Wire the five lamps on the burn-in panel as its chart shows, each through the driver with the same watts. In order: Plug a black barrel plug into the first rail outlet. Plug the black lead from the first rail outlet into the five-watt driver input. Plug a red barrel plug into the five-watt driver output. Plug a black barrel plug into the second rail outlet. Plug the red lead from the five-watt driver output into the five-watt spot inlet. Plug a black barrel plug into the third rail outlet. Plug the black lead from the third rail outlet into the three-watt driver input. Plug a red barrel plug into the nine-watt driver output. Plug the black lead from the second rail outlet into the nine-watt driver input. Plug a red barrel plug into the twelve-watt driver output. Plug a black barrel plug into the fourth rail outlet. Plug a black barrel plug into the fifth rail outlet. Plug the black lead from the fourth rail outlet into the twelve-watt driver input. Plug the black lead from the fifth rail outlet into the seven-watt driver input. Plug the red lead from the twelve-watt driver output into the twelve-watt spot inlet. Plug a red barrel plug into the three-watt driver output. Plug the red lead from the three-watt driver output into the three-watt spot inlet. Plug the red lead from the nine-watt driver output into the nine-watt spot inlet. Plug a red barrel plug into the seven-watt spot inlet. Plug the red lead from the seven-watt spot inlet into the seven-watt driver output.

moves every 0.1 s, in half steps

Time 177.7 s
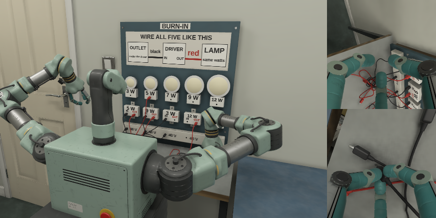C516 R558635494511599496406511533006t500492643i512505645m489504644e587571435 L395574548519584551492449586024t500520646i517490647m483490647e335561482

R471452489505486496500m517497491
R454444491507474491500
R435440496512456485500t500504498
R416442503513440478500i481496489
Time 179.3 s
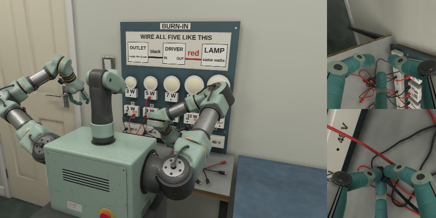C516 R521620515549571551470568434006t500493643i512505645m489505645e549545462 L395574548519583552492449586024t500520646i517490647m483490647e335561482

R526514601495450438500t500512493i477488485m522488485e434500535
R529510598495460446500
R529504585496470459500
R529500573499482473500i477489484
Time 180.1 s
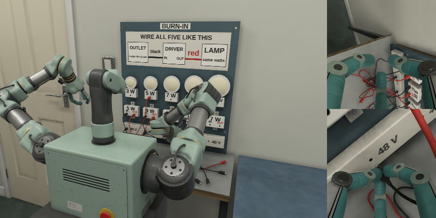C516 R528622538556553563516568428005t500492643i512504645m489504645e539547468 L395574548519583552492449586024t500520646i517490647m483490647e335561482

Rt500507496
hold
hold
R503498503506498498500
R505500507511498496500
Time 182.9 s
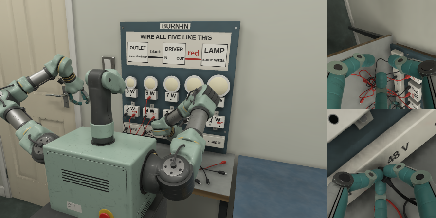C516 R529622544556549566518571432005t500494643i512505645m489505645e539550470 L395574548519583552492449586024t500520646i517490647m483490647e336561483

R497496492t500498500i501501500m498501500
R489490481t500497500i502502500m498502500
R477480466501502502500t500497500i502502500m498502500
R465468451501508508500
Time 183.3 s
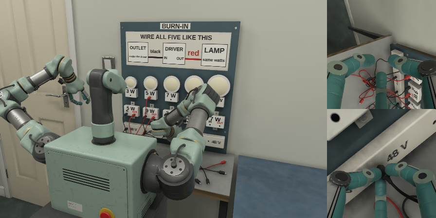C516 R529622543556549566518571432010t500491643i515506646m487506645e539548470 L395574549519584551492449586024t500520646i517490647m483490647e335561482

R459460440502516516500i501501499
R456458431503532531500t500495502i501501500m498501501
R456458425505548543500t500493503i501502501m498502501
R459460423506560551500t500493503m498502501
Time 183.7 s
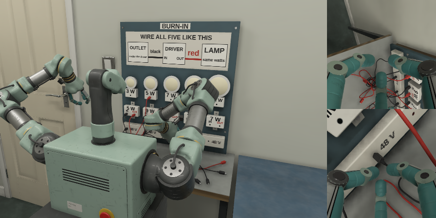C516 R521616533558556559499573432017t500486644i517508646m484508646e537543467 L395574548519583552492449586024t500520646i517490647m483490647e335561482

R466464423506566551500t500495502
R475472426505570549500t500497501i500501500
R484478427506574547500m499501500
R493486428505576543500t500499500
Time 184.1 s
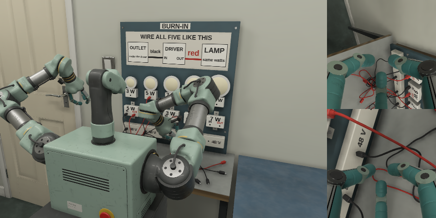C516 R516611521559570540455569444022t500481646i517509646m483509646e538541466 L395574548519583552492449586024t500520646i517490647m483490647e335561482

R499490428505580538500
R507496431505580532500
R511500432504582528500
R519506436503584525500
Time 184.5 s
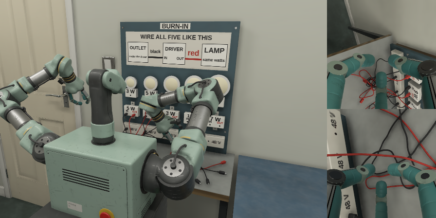C516 R517611509556581517424559473023t500481646i517510646m483510646e542543465 L395574548519583552492449586024t500520646i517490647m483490647e335561482

R524510438501584521500
R531514440501586515500
R534518441500586511500
R536522440498586507500
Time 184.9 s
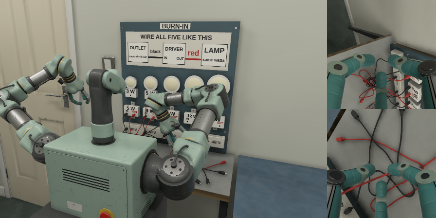C516 R521613499550586493415551512023t500481646i517509646m483510646e548547464 L395574548519583552492449586024t500520646i517490647m483490647e335561482

R536526440497586503500
R539530439495586498500
R539538439494586494500
R540548441492584490500
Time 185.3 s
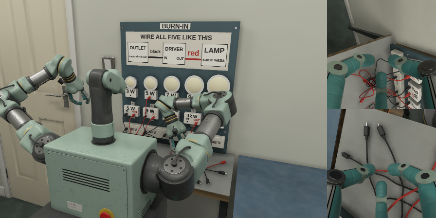C516 R526618489541586469429551548023t500481646i517509646m483510646e556554463 L395574548519583552492449586024t500520646i517490647m483490647e335561482

R539560443491580488500
R535566455491566486500
R528562466491550488500
R516544479495530491500
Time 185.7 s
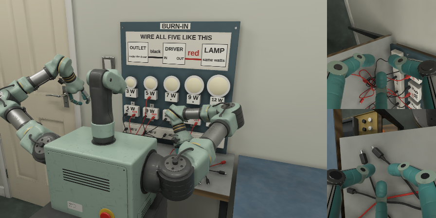C516 R531627482531582453453557568023t500481646i517509646m483510646e563565462 L395574548519583552492449586024t500520646i517490647m483490647e335561482

R509524488
hold
hold
hold
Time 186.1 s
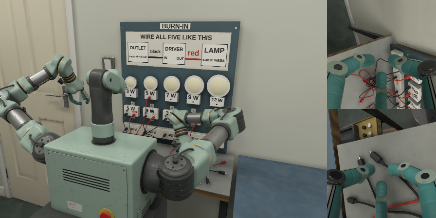C516 R532631480529581448461559571023t500481646i517509646m483510646e564569462 L395574548519583552492449586024t500520646i517490647m483490647e335561482

R507514485490500497500
R514530474482500492500
R519538463474500488500
R520534461476498487500
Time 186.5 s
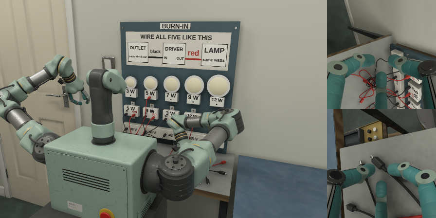C516 R534635476532574441464567565023t500481646i517509646m483510646e564570463 L395574548519583552492449586024t500520646i517490647m483490647e335561482

R519522463482498492500
R514512469
R511506479
R507502485t500503500i497498500m503498500
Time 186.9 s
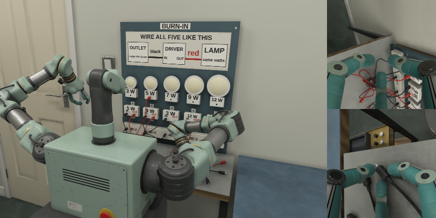C516 R536637472534570437465572561023t500481646i517509646m483510646e564572463 L395574548519583552492449586024t500520646i517490647m483490647e335561482

R505502492t500504500i496498500m504498500
R502502495t500504500
R501504497t500504500i496498500m504498500
Rt500501500i498499499m502499499
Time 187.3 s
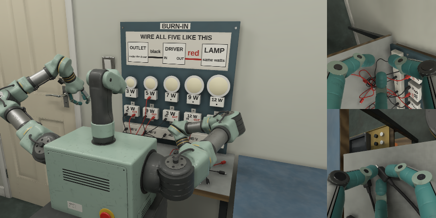C516 R537638471535570437465572561014t500485646i513507647m486507646e565573463 L395574548519583552492449586024t500520646i517490647m483490647e335561482

Rt500506497i490495495m510495495
Rt500512493i482491489m518491489
Rt500516490i477488484m523488484
Rt500511493
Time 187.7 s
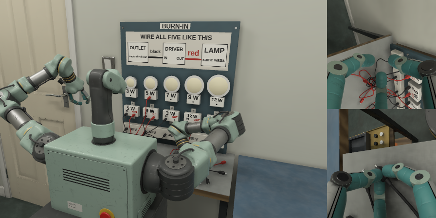C516 R537639471535570437465572561005t500493642i511503645m488503645e565573463 L395574548519583552492449586024t500520646i517490647m483490647e335561482

Rt500508495i477491484m523491485
hold
Ri477492485m523492485
hold
R501492497t500507496
R501480497501498502500
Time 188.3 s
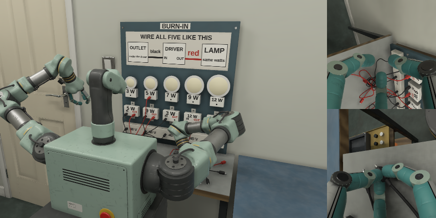C516 R537638471535570437465572561004t500494642i511503645m488503644e565573463 L395574548519583552492449586024t500520646i517490647m483490647e335561482

R501466497501496504500
R502458499m523493485
R503450501508488510500i476493484
R505438509515476518500
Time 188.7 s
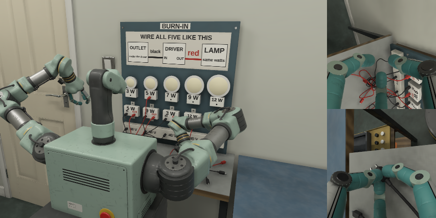C516 R537632472535572440461569561004t500494641i511503645m488503644e565568462 L395574548519583552492449586024t500520646i517490647m483490647e335561482

R511432519523460528500m524493484
R516434532529448534500
R521448541532438535500t500507497
R524462549534434534500t500506497
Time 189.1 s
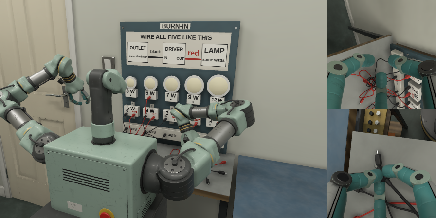C516 R539624477534584458438554557004t500494642i511503645m488503644e569559454 L395574548519583552492449586024t500520646i517490647m483490647e335561482

R525474552534430530500
R525484552535428526500i475493484
R525492551537428520500m525494484
R524496549538426516500
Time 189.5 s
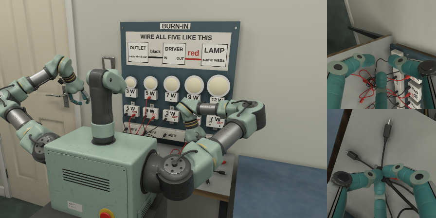C516 R543621487531595492411531532004t500494642i511503645m488504644e576558446 L395574548519583552492449586024t500520646i517490647m483490647e335561482

R524500549538426512500
R524500549539426507500
R523502547541428502500
R523502547542428498500t500505497i475494483
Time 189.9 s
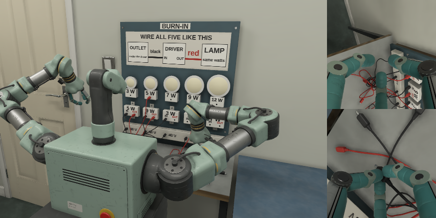C516 R547622496524594523403524499004t500494642i511503645m488504644e584562437 L395574548519583552492449586024t500520646i517490647m483490647e335561482

R523502547544428492500i474494483m525493483
R524502549545430488500
R525502551545432484500t500505498
R526502554548434480500m526494483
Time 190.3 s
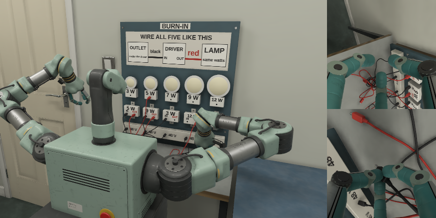C516 R550622505515584552411534470004t500494642i511504645m488504644e591570426 L395574548519583552492449586024t500520646i517490647m483490647e335561482

R528502558549436476500t500504498
R529502562550438473500
R530502566549444471500e518554457
R531502567545452473500e512548470
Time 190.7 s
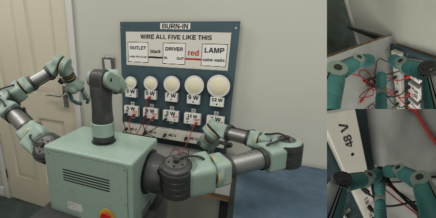C516 R554622516504566575430556455004t500494642i511504645m488504644e595579418 L395574548519583552492449586024t500520646i517490647m483490647e335561482

R528502566537464478500e504538492
R524502561526476484500e501528504
R520500548
Rt500503498
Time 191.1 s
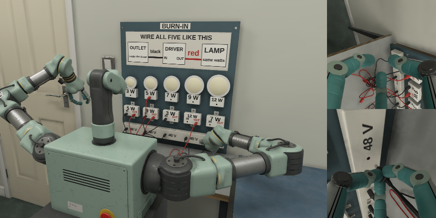C516 R558622525499555584442568455004t500494642i511504645m488504644e596584417 L395574548519584552492449586024t500520646i517490647m483490647e335561482

R504498511504498499500
hold
Rt500503499i473494482
hold
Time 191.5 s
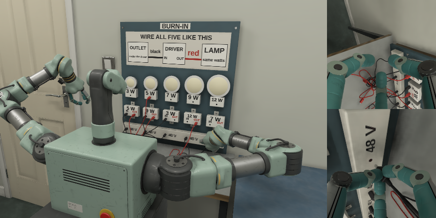C516 R558622527498554584443569455004t500494642i511504645m488504644e596584417 L395574548519583552492449586024t500520646i517490647m483490647e335561482

R502496499
R502494506
R505492513498500501500
R506492517
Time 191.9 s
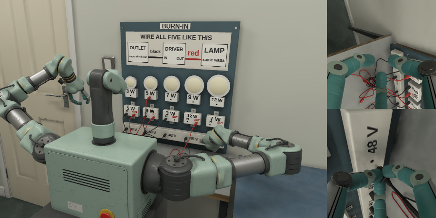C516 R559622528498554584442568455004t500494642i511504645m488504644e596584418 L395574548519583552492449586024t500520646i517490647m483490647e335561482

R507494519t500502499m527494482
R506498517i473495482
R505498515
R503498509i474495483m526495483
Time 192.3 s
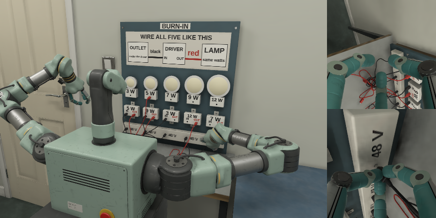C516 R560622531498554584442568455004t500494642i511504645m489504644e595583420 L395574548519583552492449586024t500520646i517490647m483490647e335561482

hold
hold
Rt500501500
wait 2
R504498505t500503499i469492478m530492478
R506498511i469492477m531491477
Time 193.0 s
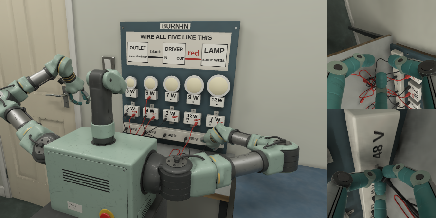C516 R560622531498554584442568455004t500494642i511504645m489504644e595583421 L395574548519583552492449586024t500520646i517490647m483490647e335561482

R505498515i470492478m530492478
R506500517i470493479m529493479
R506500517
R507500519
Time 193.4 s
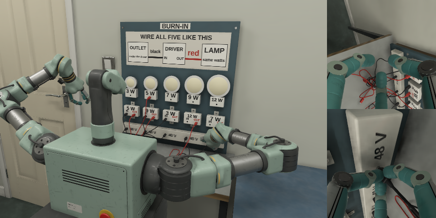C516 R560622532498555584442568454003t500495642i511505644m489505644e594583421 L395574548519583552492449586024t500520646i517490647m483490647e336561483

hold
R505500513
Rt500510493i476487482m524487483
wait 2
R501498504t500504497i487493492m513493492
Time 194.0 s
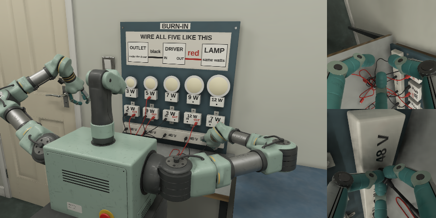C516 R561622533498555584442568454003t500496640i511505644m488505644e594584422 L395574548519583552492449586024t500520646i517490647m483490647e336561483

R502498499500500500500t500500501i499500500m501500500
R501496496t500498501i501501500m499501500
R499496492t500496501i502502500m498502500
R497490480
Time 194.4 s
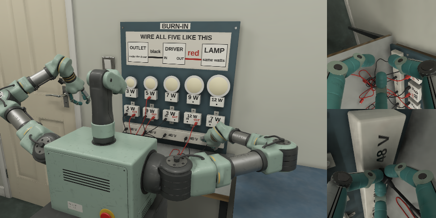C516 R561622533498555584442568454009t500493641i514506645m486506644e594583422 L395574549519584551492449586024t500520646i517490647m483490647e335561482

R498480465t500497500m499501500e506486476
R498470448496506501500
R496462437492512501500m501500500
R494460430482524502500t500495502i501501501m500501501
